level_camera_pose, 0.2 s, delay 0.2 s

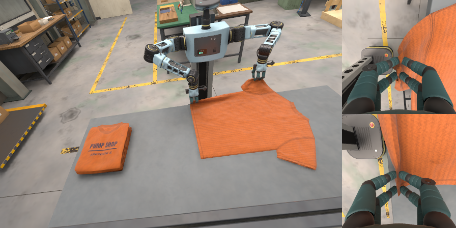R 61 788 872, 0 100 3, 6 3 -100, 0, tips 19 -10 128, 19 6 128, -19 8 129, -19 -9 129. L 546 750 1017, 0 100 0, 6 0 -100, 0, tips 19 10 129, 19 -6 128, -19 -9 129, -19 8 128. Base. Camera 1635, -10 71 70, 99 13 0
R515697468500600503506503400000t500500500i500500500m500500500r500500500 L636687504500600500506500400000t500500500i500500500m500500500r500500500 B500500500

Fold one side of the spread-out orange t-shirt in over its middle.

R516695465499600507506507400000t500518491i500475484m500472482r500528483 L637676494500600499506499400000t500482491i500526484m500528482r500474483
